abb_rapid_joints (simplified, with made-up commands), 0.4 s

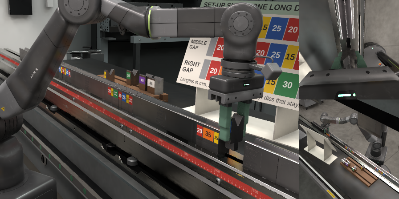R joints 78 48 39 0 93 38, 135 -650 78, 0 0 -100, -90 43 0, 36. Torso joints 349. Base. Camera -598 -863 339, 84 47 -25, 50 -87 3
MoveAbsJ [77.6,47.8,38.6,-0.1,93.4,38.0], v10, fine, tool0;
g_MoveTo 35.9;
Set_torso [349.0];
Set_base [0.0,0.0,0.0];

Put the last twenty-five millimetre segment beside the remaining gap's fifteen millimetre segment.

MoveAbsJ [77.6,47.9,40.3,-0.1,91.5,38.0], v40, fine, tool0;
g_MoveTo 25.5;
